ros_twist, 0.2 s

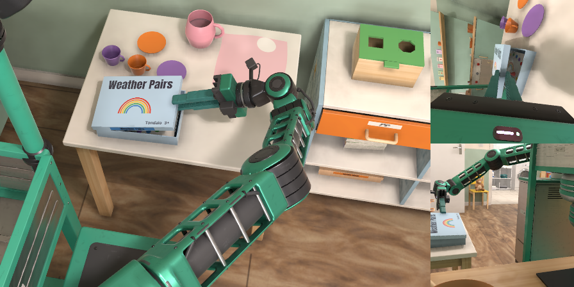R 248 648 90, -93 -3 -37, 37 7 -93, 18. Camera 454 -196 1287, -7 52 -85, 99 16 2

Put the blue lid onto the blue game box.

twist: {linear: {x: 0.007, y: 0.007, z: -0.025}, angular: {x: -0.16, y: 0.00, z: -0.01}}
gripper: {position: 0.000}
